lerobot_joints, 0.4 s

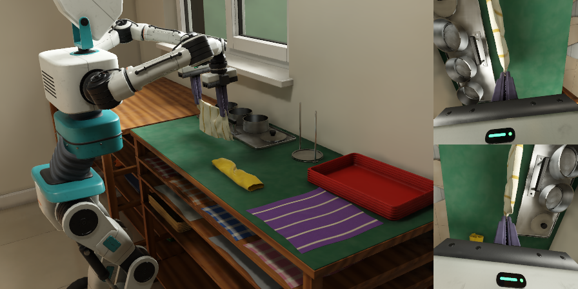R joints 112 24 -112 81 -72 79 -36, 540 -128 136, 7 -1 -100, 100 -3 7, 2. L joints 111 18 -111 76 109 -79 -38, 547 93 136, 7 0 -100, -100 3 -7, 2. Torso joints 309. Base. Camera -401 -1705 702, 46 81 -35, 86 -51 -5
{"right_j1.pos": 111.9, "right_j2.pos": 23.7, "right_j3.pos": -112.4, "right_j4.pos": 81.5, "right_j5.pos": -71.7, "right_j6.pos": 78.6, "right_j7.pos": -35.8, "right_grip.pos": 2, "left_j1.pos": 110.7, "left_j2.pos": 17.9, "left_j3.pos": -111.5, "left_j4.pos": 76.4, "left_j5.pos": 109.4, "left_j6.pos": -78.6, "left_j7.pos": -38.4, "left_grip.pos": 2, "t1.pos": 309.0, "forward.pos": 0.0, "left.pos": 0.0, "turn_left.pos": 0.0}

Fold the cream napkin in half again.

{"right_j1.pos": 115.5, "right_j2.pos": 29.8, "right_j3.pos": -116.8, "right_j4.pos": 104.1, "right_j5.pos": -84.9, "right_j6.pos": 68.1, "right_j7.pos": -17.6, "right_grip.pos": 0, "left_j1.pos": 114.7, "left_j2.pos": 24.6, "left_j3.pos": -116.1, "left_j4.pos": 100.2, "left_j5.pos": 96.8, "left_j6.pos": -67.1, "left_j7.pos": -20.0, "left_grip.pos": 0, "t1.pos": 309.1, "forward.pos": 0.0, "left.pos": 0.0, "turn_left.pos": 0.0}
